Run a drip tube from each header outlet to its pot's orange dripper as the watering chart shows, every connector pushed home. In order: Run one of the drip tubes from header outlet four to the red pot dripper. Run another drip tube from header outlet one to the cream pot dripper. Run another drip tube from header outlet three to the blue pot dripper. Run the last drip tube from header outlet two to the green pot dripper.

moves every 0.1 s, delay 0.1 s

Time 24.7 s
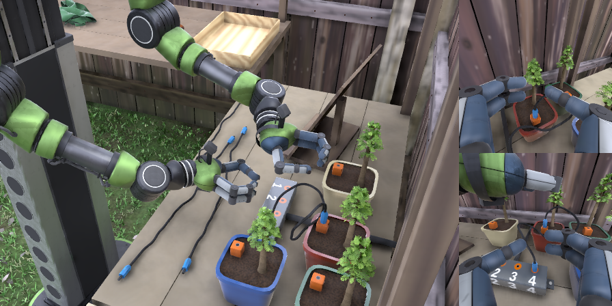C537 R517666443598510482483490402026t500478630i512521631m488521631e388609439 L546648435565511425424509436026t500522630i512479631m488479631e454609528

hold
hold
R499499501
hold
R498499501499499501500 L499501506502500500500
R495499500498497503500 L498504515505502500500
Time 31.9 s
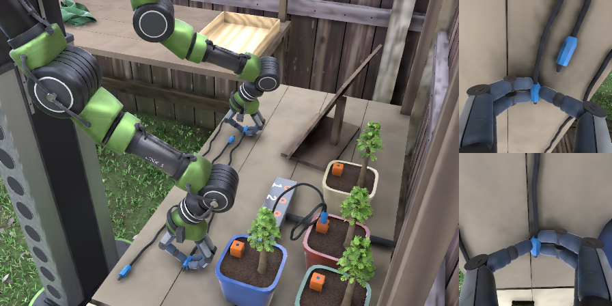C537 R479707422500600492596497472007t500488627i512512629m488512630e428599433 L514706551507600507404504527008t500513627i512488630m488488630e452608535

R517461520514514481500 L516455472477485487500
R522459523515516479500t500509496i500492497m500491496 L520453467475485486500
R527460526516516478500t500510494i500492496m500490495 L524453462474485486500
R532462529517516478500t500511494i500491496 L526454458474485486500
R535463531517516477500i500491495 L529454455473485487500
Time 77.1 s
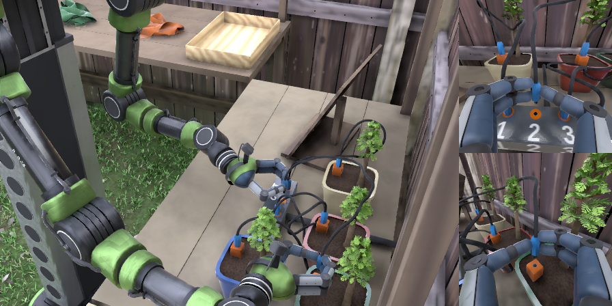C537 R545668392588509546546489412007t500487628i512512631m488512631e435661403 L537686464595512470469509405008t500514629i512488630m488489630e422679552

hold
hold
hold
hold
L499500500
R500501501t500510495i500492496m500490495 L499504501501500500500t500489493i500507497m500508496
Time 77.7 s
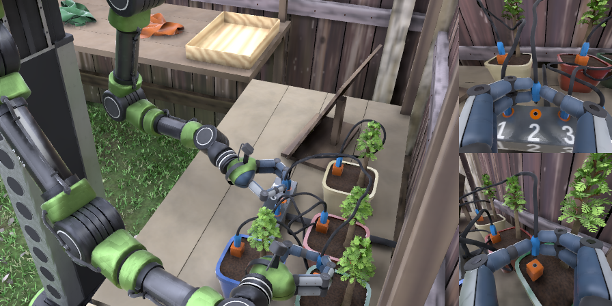C537 R545668392588509546547489412007t500487628i512512631m488512631e435661403 L537686464595512470469509405008t500514629i512488630m488489630e422679552

R500503501t500510494i500491495 L498509501
R500507501 L498512501501500500500i500508497m500509496
R500510501 L499512501i500509496m500509495
R499510501 L499510501
R499509501 L499509501
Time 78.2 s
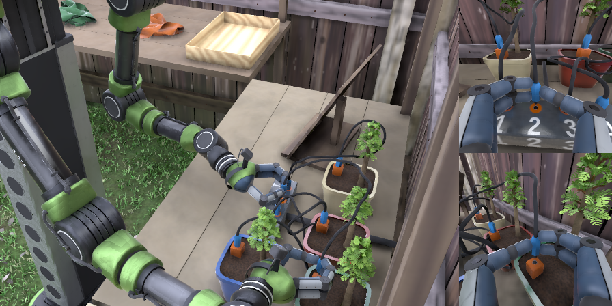C537 R545671392588509546547489412007t500487627i512512630m488512631e435661403 L536691464595512470469510405008t500513628i512488630m488489631e421679552

R499508501 L499508500
R499507501 L499508500
R499508501 L499509500
R499509500 L499509501
R500510500500500500500t500511494m500489494 L499510501t500488493i500510495m500511494
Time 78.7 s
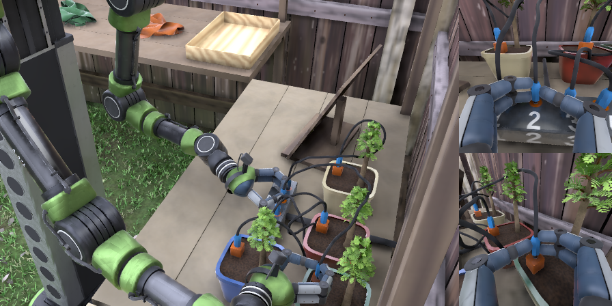C537 R545675392588509546547488412007t500487627i512512630m488512631e435661403 L536694465595512470469510405008t500513628i512488630m488489631e422679552

R500510501t500512493i500489494m500487493 L500510500t500486492i500511494m500512493
R500510501t500514491i500488493m500486492 L500511500t500485490i500513493m500513492
R500511501i500487493 L500511500
Rt500514491 L500510500501500501500
hold
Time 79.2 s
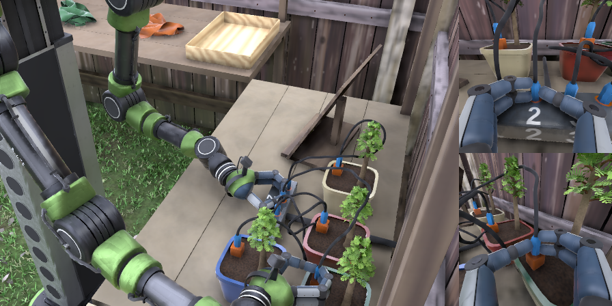C537 R545677392589508546546488412007t500488627i512512630m488512631e436660402 L536696464595511470469510405007t500512628i512488630m488489630e422679551

R500503501 L499504500
R500500501 L499502501
L499501501
hold
hold
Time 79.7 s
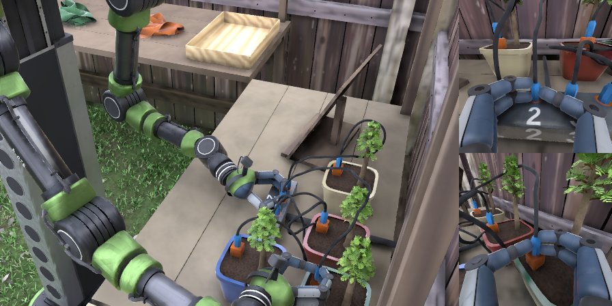C537 R545677392588509546547489412006t500488627i512512630m488512631e436661402 L536696464595513470469511405007t500513628i512488630m488489630e422679551

hold
R500499500 L499500500
Li500512493m500513493
Rt500509494i500492495m500491494 Lt500490494i500508495m500508495
Rt500500499i500501499m500500498 Lt500500499i500500498m500499498
Rt500493502i500507500m500507499 Lt500507502i500494500m500493500
R500499501t500492503i500508500m500508500 L500500501t500508502i500493500m500492500
Rt500492503i500508500m500508500 Lt500508502i500493501m500492501
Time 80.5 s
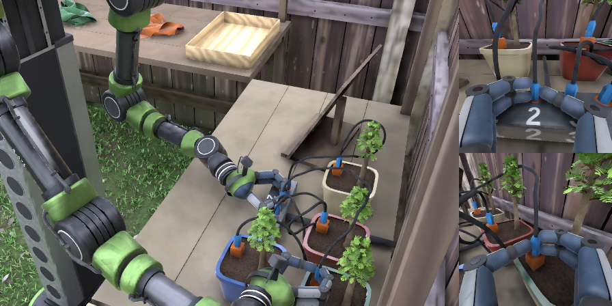C537 R545677392588509546547489412010t500486627i512513630m488513630e436661403 L536696464595513470469510405011t500514628i512486630m488487630e422679552

Rt500496502i500503501m500503501 Lt500504501i500497501m500494501
Rt500499500 Lt500501500m500495501
R498499500i500499500m500499500 L498499501t500499500
R493498497 L493498503m500495502
R488497492t500499500i500501500m500502500 L486497505t500501500i500499500m500494502
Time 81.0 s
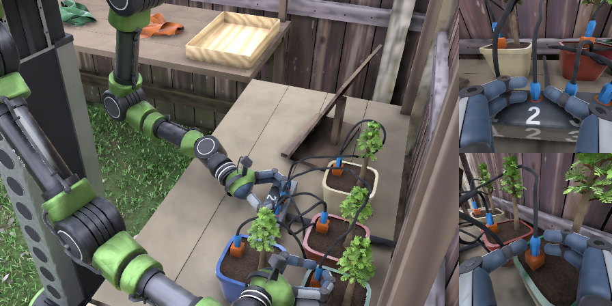C537 R545676391588509546547489412023t500479630i512519631m488519631e436661403 L536696464595513471469510405023t500521630i512480631m488480630e422679552

R483495483i500502500m500502500 L476494508
R479492475 L468491511m500500499
R474488467500502500500 L464485515m500503499
R469485465500505500500 L465480517
R462482466500510500500 L470473520
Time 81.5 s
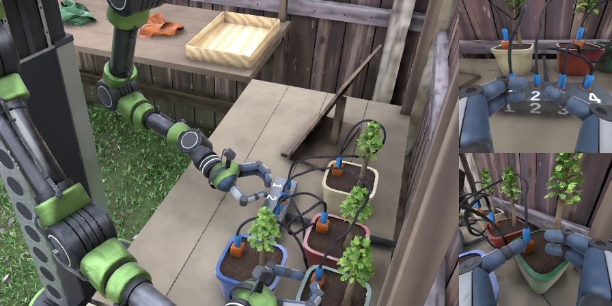C537 R537673381589509544545489412026t500478630i512521631m488521631e432662400 L524692469595513470469510405026t500522630i512480631m488477631e416675560

R457479470500514499500 L476469522
R453478476500518499500 L483467523
R451477481500519499500 L488469522
R454480486500519500500 L492474518
R460483490500516500500 L495481513
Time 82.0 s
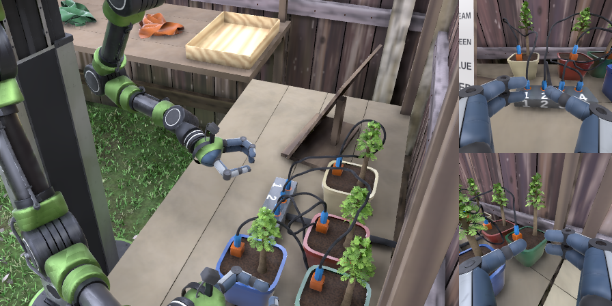C537 R517664369597509522523488403026t500478630i512521631m488521631e416672404 L515679478595513470469510405026t500522630i512480631m488479631e406668570

R474490495501511499500 L498489507
hold
R497498500
L499500501
L499500501
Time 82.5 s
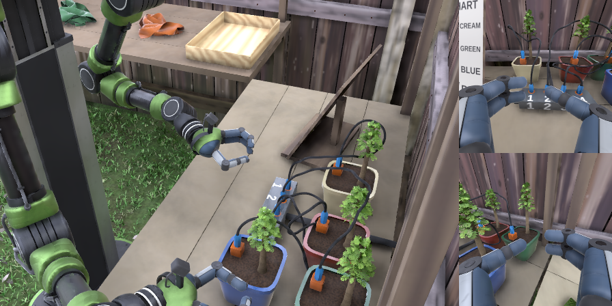C537 R509661366599509510511489401026t500478630i512521631m488521631e407677411 L515675481595513470469510405026t500522630i512480631m488479631e402666570

hold
hold
hold
hold
hold
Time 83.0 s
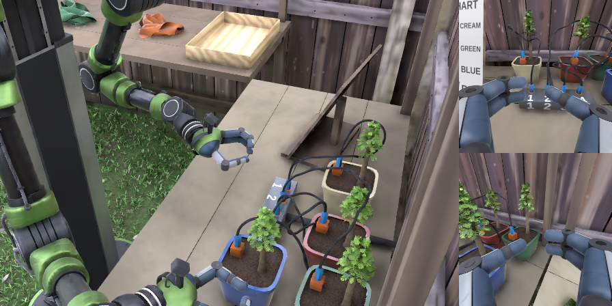C537 R509661366599509510511489401026t500478630i512521631m488521631e407677411 L515675481595513470469510405026t500522630i512480631m488479631e402666570

hold
hold
hold
hold
hold
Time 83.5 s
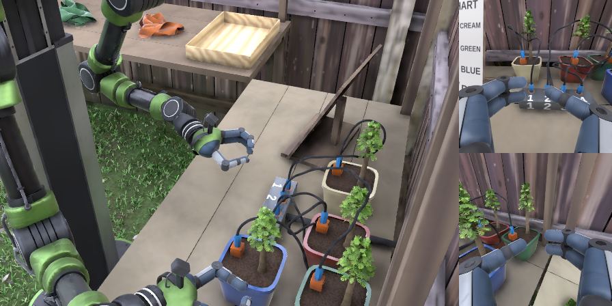C537 R509661366599509510511489401026t500478630i512521631m488521631e407677411 L515675481595513470469510405026t500522630i512480631m488479631e402666570

done
